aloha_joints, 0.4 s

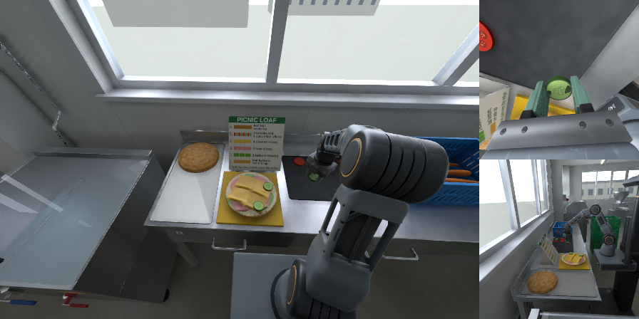R joints 18 21 108 -1 51 36, 470 -138 94, 0 -2 -100, -81 -59 1, 39. Torso joints 519. Base. Camera 21 170 648, 70 3 -72, 4 -100 0
[0.320, 0.361, 1.878, -0.018, 0.896, 0.633, 0.42, 0.519, 0.000, 0.000, 0.000]

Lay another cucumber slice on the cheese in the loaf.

[0.044, 0.322, 1.940, -0.004, 0.876, 0.654, 0.41, 0.519, 0.000, 0.000, 0.000]
